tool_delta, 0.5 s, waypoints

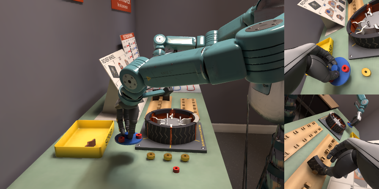R 92 293 1244, 0 100 0, -14 0 -99, 24, tips 15 27 125, 24 66 125, 7 66 125. L -49 311 676, -1 100 0, 47 0 -89, 14, tips 15 -32 124, 24 -62 125, 6 -60 125. Base. Camera 387, -1 27 96, 100 2 0

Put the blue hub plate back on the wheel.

R500500500500500500499t500500500i500500500m500500500 L593468470499501498487t501486496i498507498m500507497 B499500500
